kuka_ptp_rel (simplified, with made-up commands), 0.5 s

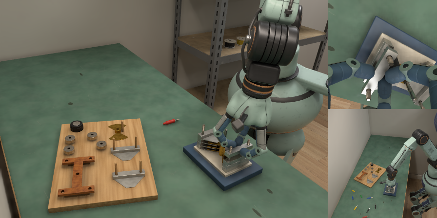R joints -27 19 112 -15 41 140, 392 178 72, 5 -8 -100, -21 -98 7, 10, tips 0 -19 133, 10 7 130, -5 6 132. Torso joints 223. Base. Camera 890 457 497, -59 -62 -52, -74 67 3

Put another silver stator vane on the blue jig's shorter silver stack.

PTP_REL {A1 0.10, A2 1.39, A3 0.36, A4 -0.53, A5 -1.71, A6 0.60}
GRIP(0.0)
